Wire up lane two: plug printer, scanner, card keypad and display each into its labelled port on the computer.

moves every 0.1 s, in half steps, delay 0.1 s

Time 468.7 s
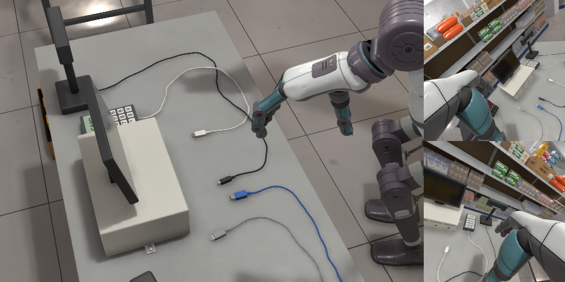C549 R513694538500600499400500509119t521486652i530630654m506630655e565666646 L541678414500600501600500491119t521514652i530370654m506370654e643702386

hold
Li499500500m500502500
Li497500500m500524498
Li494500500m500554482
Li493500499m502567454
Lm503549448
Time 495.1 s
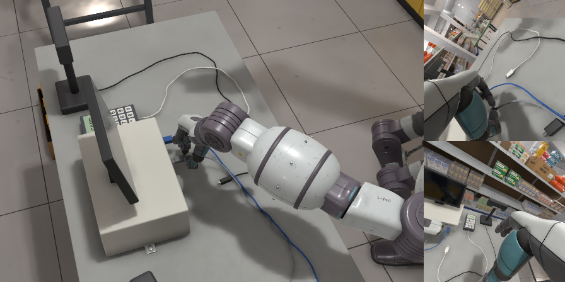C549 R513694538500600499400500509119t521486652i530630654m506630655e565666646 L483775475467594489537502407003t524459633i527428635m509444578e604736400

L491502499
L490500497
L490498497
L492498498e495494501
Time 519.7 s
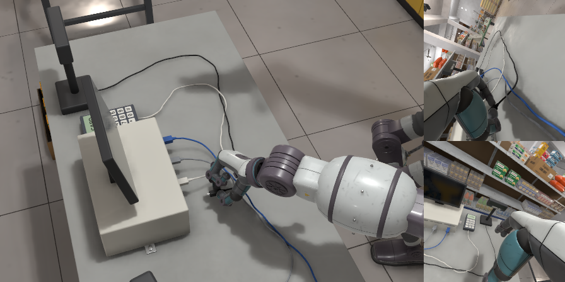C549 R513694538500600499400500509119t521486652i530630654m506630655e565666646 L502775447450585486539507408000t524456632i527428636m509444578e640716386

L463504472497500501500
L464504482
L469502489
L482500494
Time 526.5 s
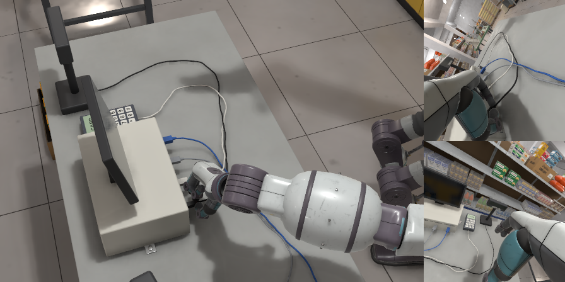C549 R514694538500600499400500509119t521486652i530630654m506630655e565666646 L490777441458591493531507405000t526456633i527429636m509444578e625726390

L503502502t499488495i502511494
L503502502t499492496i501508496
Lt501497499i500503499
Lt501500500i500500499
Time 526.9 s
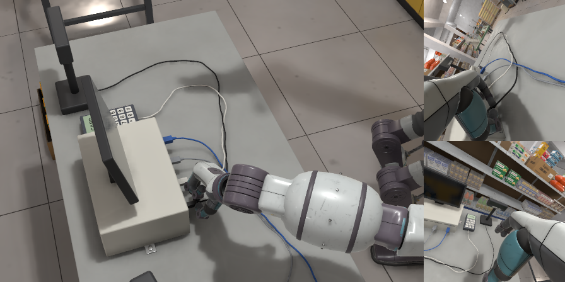C549 R513694538500600499400500509119t521486652i530630654m506630655e565666646 L490777441458590493531507405000t524456634i527429636m509444578e626725389

Lt502501500i500499500
Lt501502500
Li500498500
Lt500504500i499497500
Lt500504500i499496500
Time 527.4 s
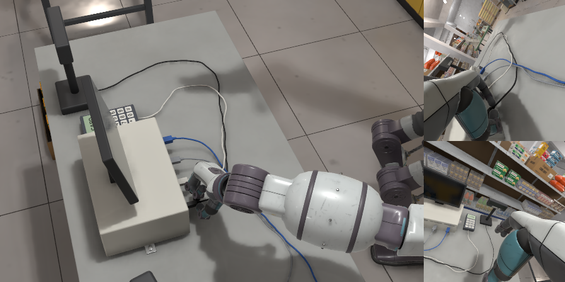C549 R513694538500600499400500509119t521486652i530630654m506630655e565666646 L491777441458591493531507405002t525458634i527428636m509444578e626725389

Lt499502500i499496500m500501506
Lm500500507
Lm500500507
Lm499500507
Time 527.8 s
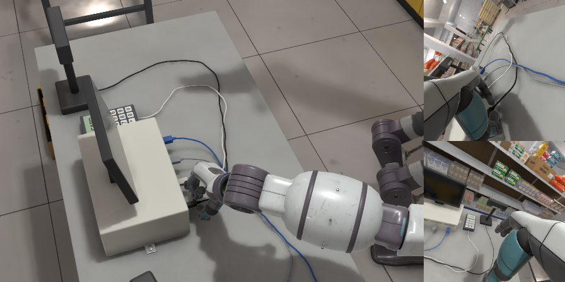C549 R513694538500600499400500509119t521486652i530630654m506630655e565666646 L491777441458591493531507405006t525461634i526423636m509445584e626726389

Lm499501506
Lm500501506
Lm500500503
Lm500500502
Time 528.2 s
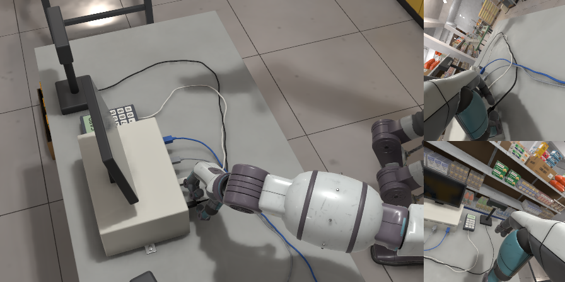C549 R513694538500600499400500509119t521486652i530630654m506630655e565666646 L491777441458591493531507405006t524461634i526423636m509446592e626725389

hold
L502498501
L518486506
L533468510t500501499i500499499
L551442508t500505499i500495499
L559422506t500508500i499492500
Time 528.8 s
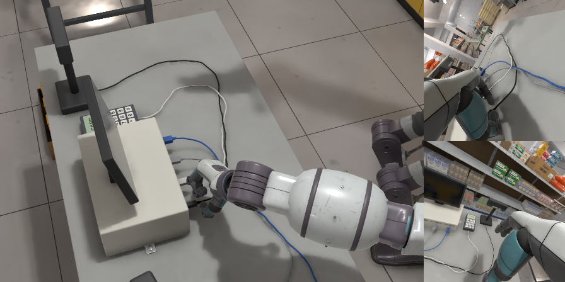C549 R513695538500600499400500509119t521486652i530630654m506630655e565666646 L494774442458591493531507405006t524461634i526423636m508446593e629723388

L568414498t500510500i499490500
L576418493t500509500i499489500
L576420489t499511505i498489504
L572426488t496511510i497490509
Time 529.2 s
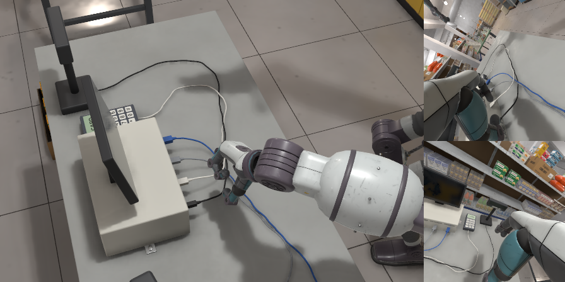C549 R513694538500600499400500509119t521486652i530630654m506630655e565666646 L507758442458590492531507405022t524471633i525412635m508446593e641713386

L556440491
L541456494t499504505i499497505e538482499
L520478498t498501502
hold
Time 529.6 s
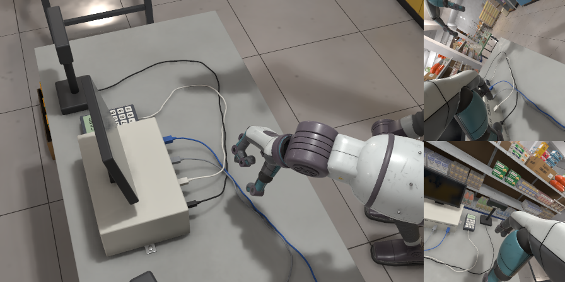C549 R514694538500600499400500509119t521486652i530630654m506630655e565666646 L519745440458590493531507405038t521482643i522402644m508446593e653705385

Lt501500500
hold
L499502502t503498496i501502497
L487508515t503495491i502505492
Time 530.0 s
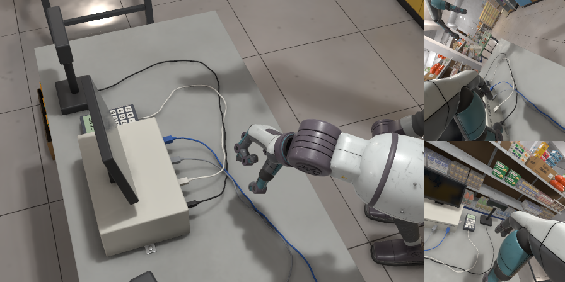C549 R513694538500600499400500509119t521486652i530630654m506630655e565666646 L520745440458590493531507405038t521482643i522401645m508446593e654705385

L468520532500502500500t502492491i502508491
L448532551t501490494i502509494
L433540563500504500500t500490498i501510498
L428544572500504500500t500493499i501506499
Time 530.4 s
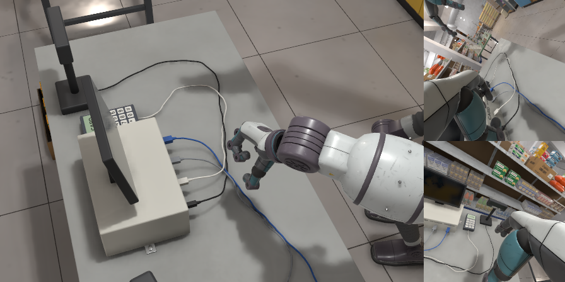C549 R514694538500600500400500509119t521486652i530630654m506630655e565666646 L514748446458591494530507405025t524474634i525410636m508446593e646710385

L427544574499504502500i500505500
L429544575499504502500t500499500i500504500
L429542575
L428542572499504502500t500499500
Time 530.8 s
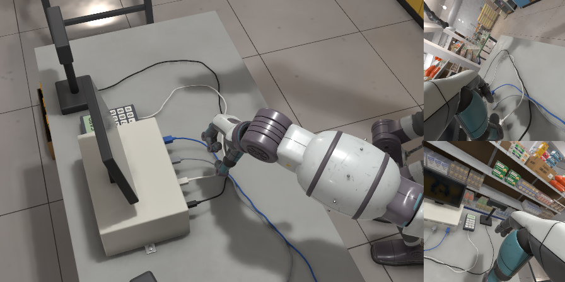C549 R513694538500600500400500509119t521486652i530630654m506630655e565666646 L500757460458591495527507404015t524467633i526417635m508446593e626723389

L431542567e415546539
L440540551499502502500t500499499i500503499m500500499e432534534
L451536532i500501500m501500500
L463534511m500500501
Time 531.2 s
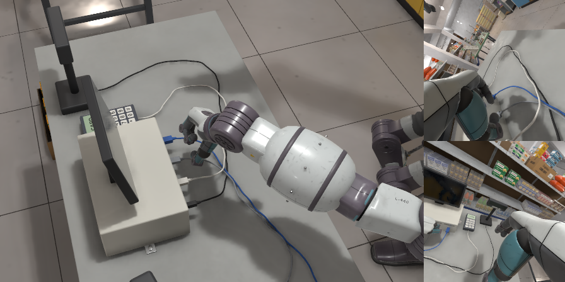C549 R513694538500600500400500509119t521486652i530630654m506630655e565666646 L487765473458591495525507403013t524466633i526419635m508446593e609733397

L472530496t500497499i500502499m500500499
L485518494t500498501i500499500m499500500
Li500499500
Lt500500501m500500501
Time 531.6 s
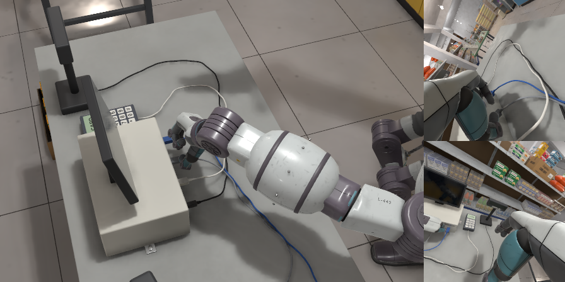C549 R513694538500600500400500509119t521486652i530630654m506630655e565666646 L480772475458591495525507403010t524464632i526421635m508446592e604736400

hold
L500502500500502500500
L497512498
L494522499
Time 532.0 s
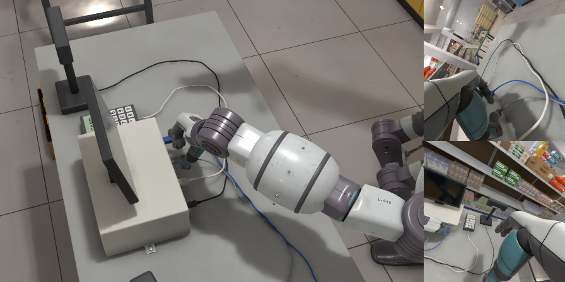C549 R513694538500600499400500509119t521486652i530630654m506630655e565666646 L480772475458590495525507403010t524464633i526420635m508446593e604736400

L496526500
L498522499
L500512500
hold
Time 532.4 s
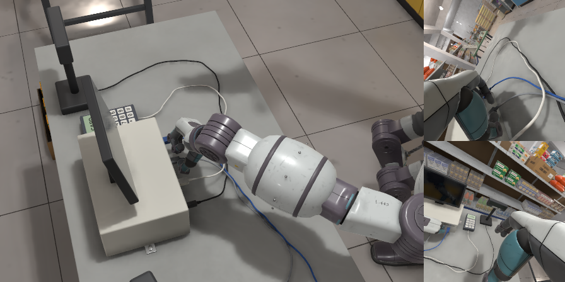C549 R513694538500600499400500509119t521486652i530630654m506630655e565666646 L479776474458590496524507403010t524464633i526420635m508446593e604738400

hold
Lt500498500i500502500
Lt500495500i500505500
hold
Lt500501500i500505500
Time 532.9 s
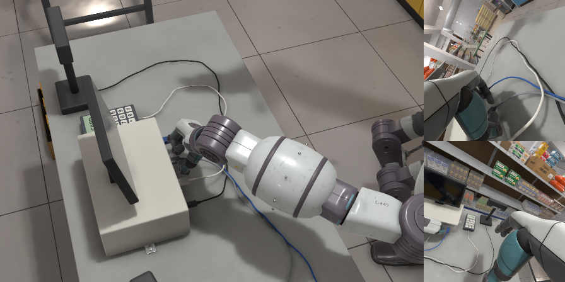C549 R513694538500600499400500509119t521486652i530630654m506630655e565666646 L479777475458590496524507403008t524462633i526422635m508446593e604738400

Li500505500
Li500505500
L500502500i500505500
Lt500497499i500501499m500500499
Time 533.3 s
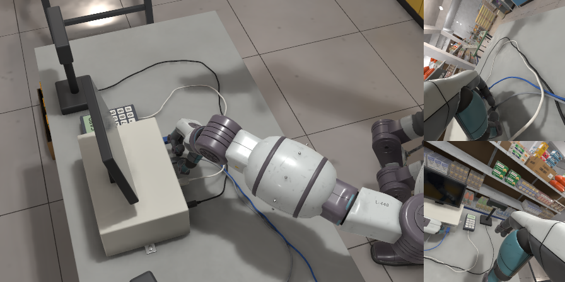C549 R513694538500600499400500509119t521486652i530630654m506630655e565666646 L479777475458590496524507403006t524463633i527427635m508446593e604738400

Lt501493498i501503498m500500496
Lt501492497i501504497
Lm500500496
Lt501493497i501506497m500500496
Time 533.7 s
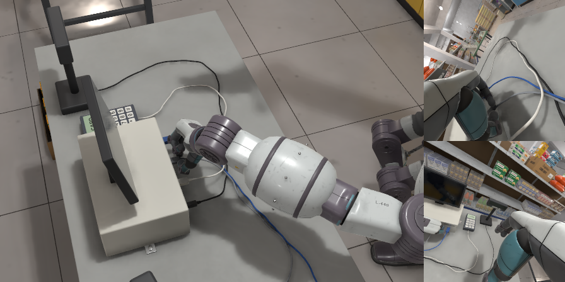C549 R513694538500600499400500509119t521486652i530630654m506630655e565666646 L479777474458590496524507403003t524461633i527428635m508446590e604738400

Lm500500496
Lt501492497i501507497m500500496
Lm500500496
Lt501491497i501508497m500500496
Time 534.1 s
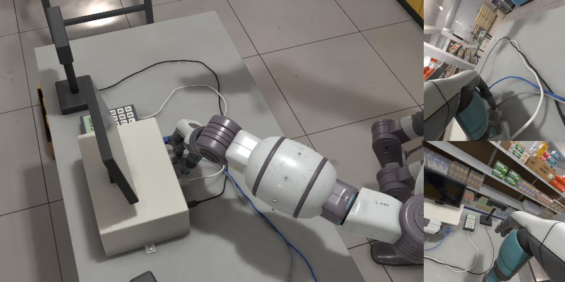C549 R513694538500600499400500509119t521486652i530630654m506630655e565666646 L479777474458590496524507403003t524461633i527428635m509446585e604738400

L496498500t502489496i502510495m500500496
L492498498
L490498497t501487495i502512494m500499498
L489498496t500485494i502513493m500499498
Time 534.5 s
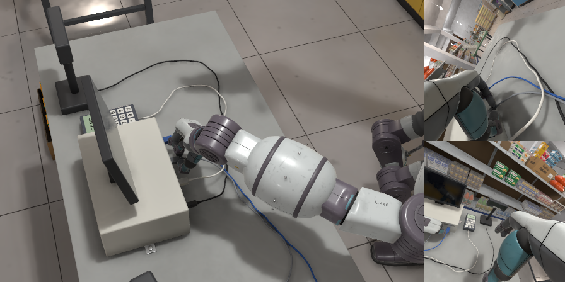C549 R514694538500600499400500509119t521486652i530630654m506630655e565666646 L479777474458591496524507403003t525461633i527429635m509446580e604738400

Lt501484493i503515493
Lt500482492i503516492
hold
hold
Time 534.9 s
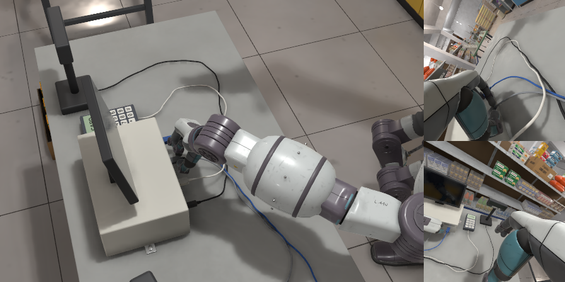C549 R514694538500600499400500509119t521486652i530630654m506630655e565666646 L478776474458590496524507403003t526461634i528429635m509445578e604738400

L497502498t500483492i503514492
L503502499t500485493i502513493
L503502502t499487494i501511494
L503500502500502500500t500491496i500508496
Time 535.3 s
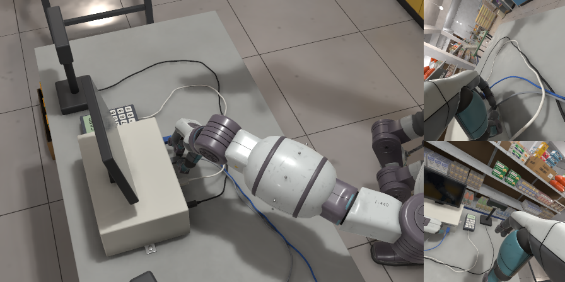C549 R513694538500600499400500509119t521486652i530630654m506630655e565666646 L479776474457590496524507403003t524460634i527429636m509445578e604738400

Lt501497499i501503499
Lt502500500i502500500
Lt501501500i501499500
Li501499500
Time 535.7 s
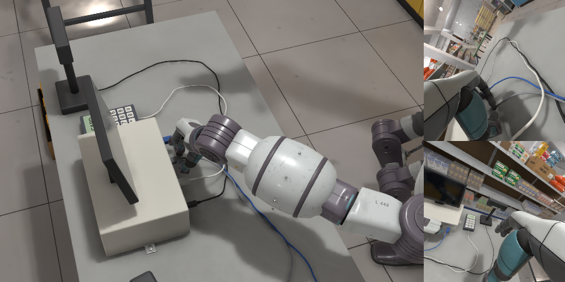C549 R513694538500600499400500509119t521486652i530630654m506630655e565666646 L479776474457590496524507403005t525461634i528428636m509445578e604738400

Lt501501500i501499500
Lt501503500i501497500
Lt500505500i499493499m500501504
Lt499503499i498494499m500500507
Lt499500500m500500507
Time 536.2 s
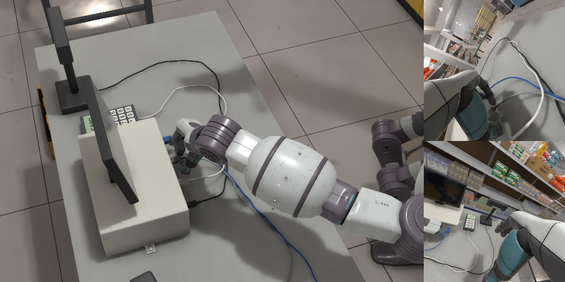C549 R513694538500600499400500509119t521486652i530630654m506630655e565666646 L479776475457590496524507403009t526465634i529425636m509445579e604738400

Lt499497499i498499500m500500508
Lm500500507
Lm500501506
Lt500499500
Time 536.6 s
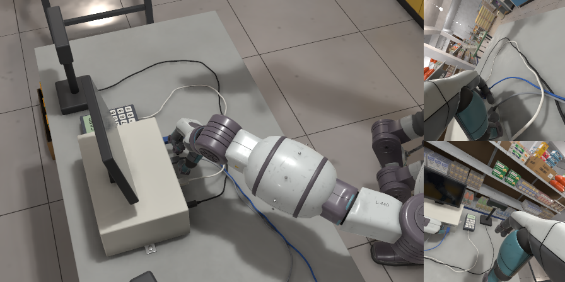C549 R513694538500600499400500509119t521486652i530630654m506630655e565666646 L479776475457590496524507403010t524464633i526421635m509445589e604738400

hold
L503498502
L518486506
L533470510t500502500i500498500
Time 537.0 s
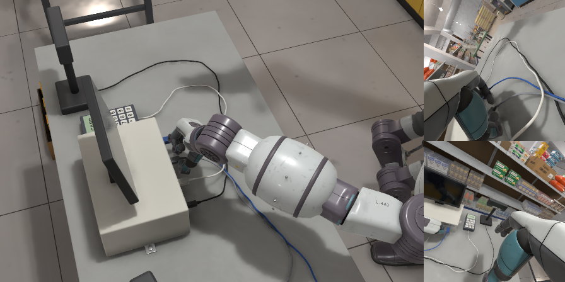C549 R513694538500600499400500509119t521486652i530630654m506630655e565666646 L480776475457590496524507403009t524463633i526421635m509446592e604738400

L549444507t500506500i499494500
L560424505t500509501i499491500e537460475
L568412498t500510500i499489500e547452471
L574414492t499511505i498489505e554452471
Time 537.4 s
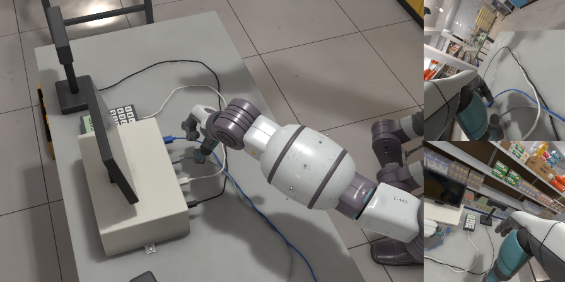C549 R513694538500600499400500509119t521486652i530630654m506630655e565666646 L490764476457590496524507403019t524470634i525414635m509446592e610733396

L576420489t497510509i497491509
L571424490
L556440491t498503504i499497504
L541458494t499501501
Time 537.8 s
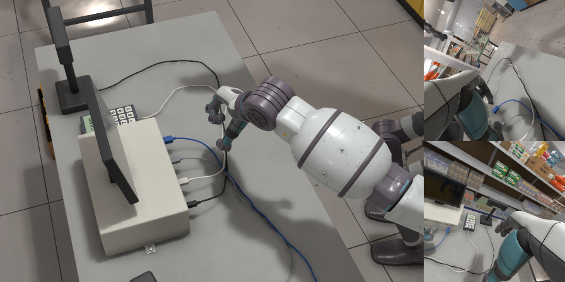C549 R513694538500600499400500509119t521486652i530630654m506630655e565666646 L505748474457590496524507403036t522481642i523403644m509446592e621724391

L520478498t499501501
L505492499t501501501
L498500499
hold
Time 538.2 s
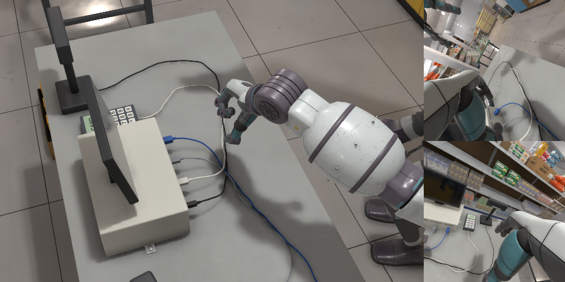C549 R513694538500600499400500509119t521486652i530630654m506630655e565666646 L508744474457590496524507403037t521482643i522402644m509446592e625721389

hold
hold
hold
hold
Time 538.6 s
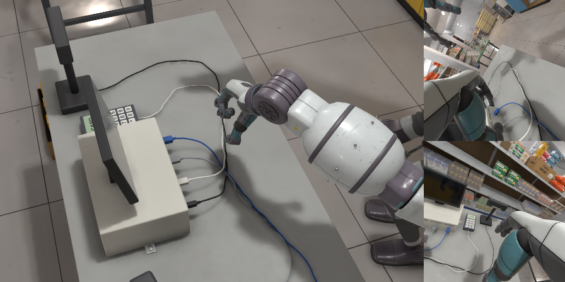C549 R513694538500600499400500509119t521486652i530630654m506630655e565666646 L508744474457590496524507403038t522482643i522402644m509446592e625721389

hold
hold
hold
hold
